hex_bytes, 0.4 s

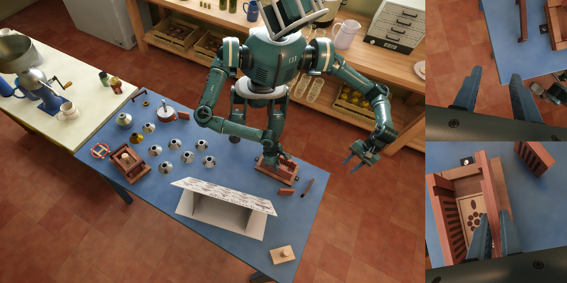R 317 1064 523, 36 91 -21, -51 0 -86, 11. L 614 977 484, -32 92 -22, -57 0 82, 36. Base. Camera 1152, 0 85 53, 100 0 0

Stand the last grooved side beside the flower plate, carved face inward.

7FD7EF828800800800EED800800800800800800AB9800800800
